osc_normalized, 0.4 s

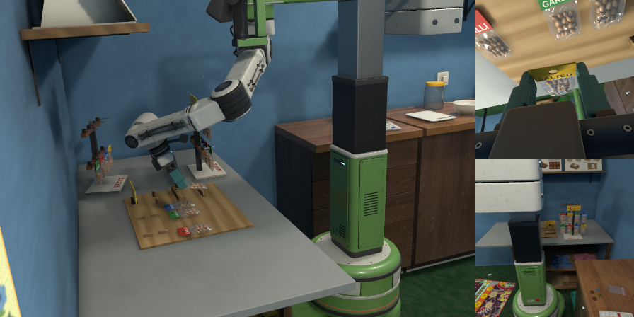R 645 79 939, -42 2 -91, -10 -100 2, 51. Base. Camera 899 1550 1459, -29 -91 -29, -95 31 -6

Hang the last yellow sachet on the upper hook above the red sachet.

[0.067, -0.411, 0.388, -0.061, -0.357, -0.106, -0.06, 0.000, 0.000, 0.000]
